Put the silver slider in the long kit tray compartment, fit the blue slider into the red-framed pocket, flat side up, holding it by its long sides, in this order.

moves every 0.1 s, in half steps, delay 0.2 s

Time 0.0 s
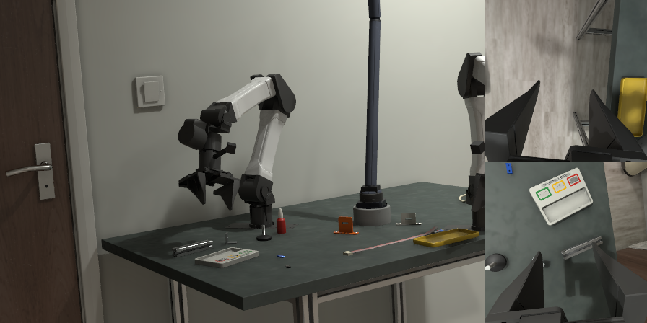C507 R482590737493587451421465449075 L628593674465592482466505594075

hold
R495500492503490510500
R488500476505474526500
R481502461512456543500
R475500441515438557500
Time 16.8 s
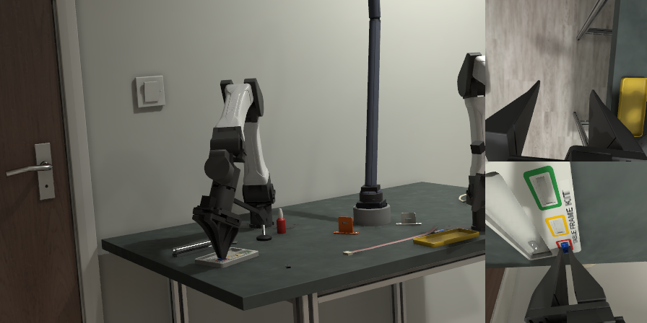C507 R483614696473590466577499437009 L628593674465592482466505594075

R506510517519502501500
R506510517523502500500
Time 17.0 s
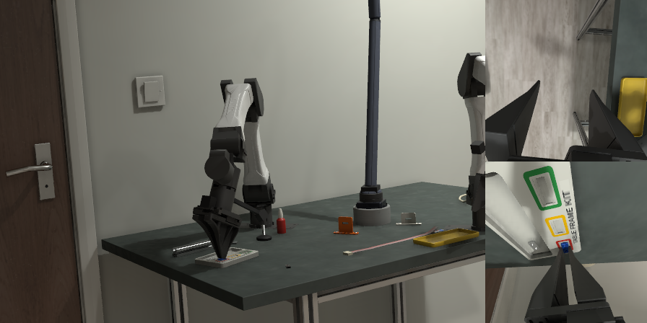C507 R483614696473590466577499436009 L628593674465592482466505594075

R505510510525502501500
R503510503
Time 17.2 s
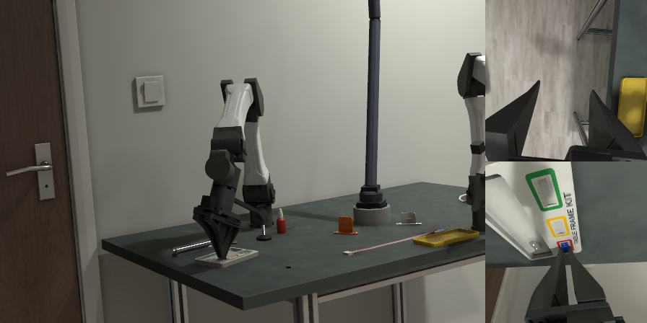C507 R483614697473591468577500436009 L628593674465592482466505594075

R501510503
R502508501
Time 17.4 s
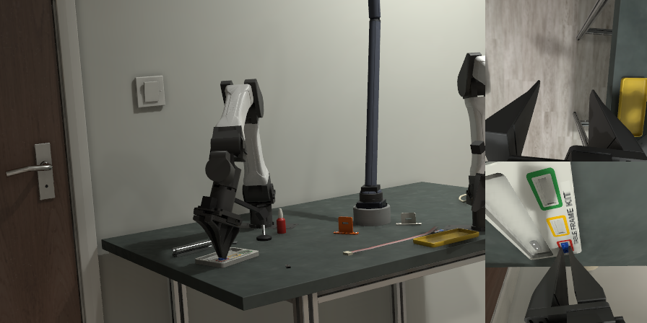C507 R484614697473592472577503436009 L628593674465592482466505594075

R502508501508500501500
hold
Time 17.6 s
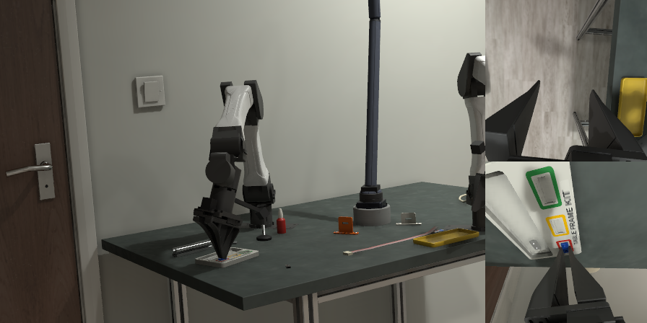C507 R484614697473593474577505436009 L628593674465592482466505594075

hold
R500506504
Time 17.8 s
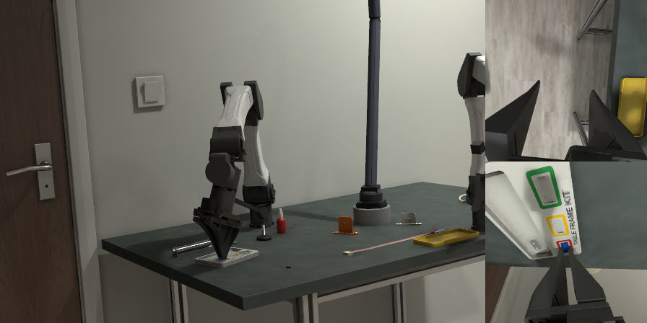C507 R484614697473593475577505436009 L628593674465592482466505594075

R501504509504500500500
hold
R501506509
R502514511506500500500
R502522511509500499500
R503524514
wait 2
R503524514509500499508
hold
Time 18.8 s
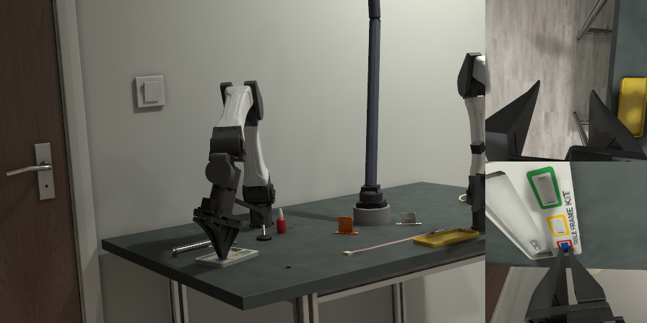C507 R483614697473593475577505436009 L628593674465592482466505594075

R502518511509500499503
R503490510506500500500
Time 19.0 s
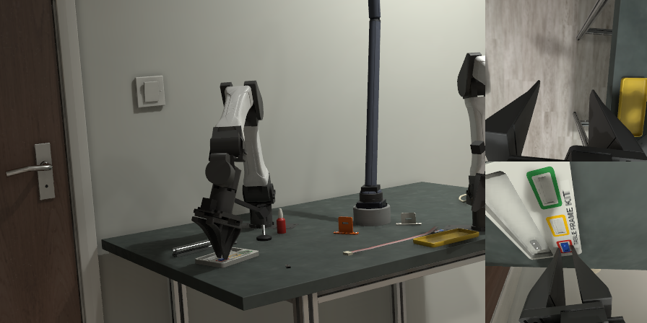C507 R484614697473593475577505436017 L628593674465592482466505594075

R503458508503500499519
R507430511502500501500
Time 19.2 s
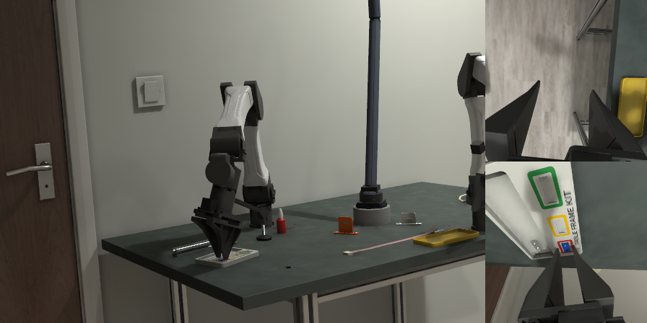C507 R483614697473593476577506436020 L628593674465592482466505594075

R511408511499502502505
R511392504495500502500
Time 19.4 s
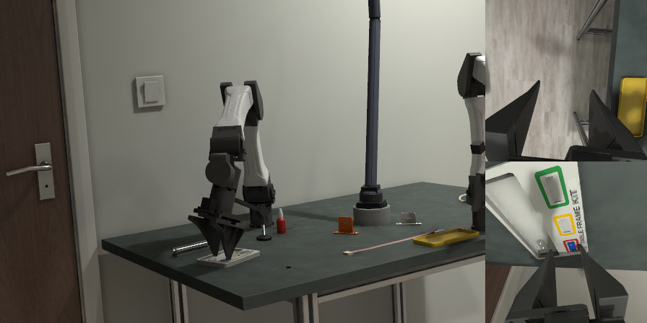C507 R483613698473594477577507436039 L628593674465592482466505594075

R513388501490500503500
R511406500
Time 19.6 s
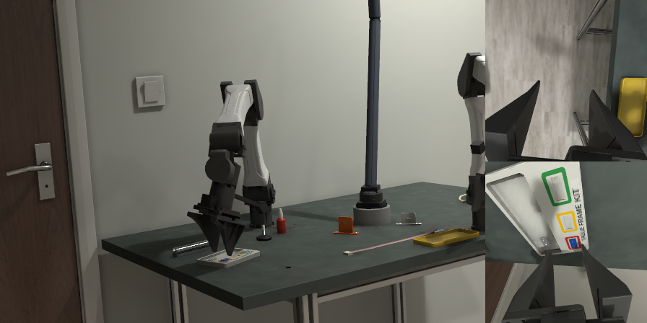C507 R484610699473594478577507436044 L628593674465592482466505594075

hold
R505460504497502503500
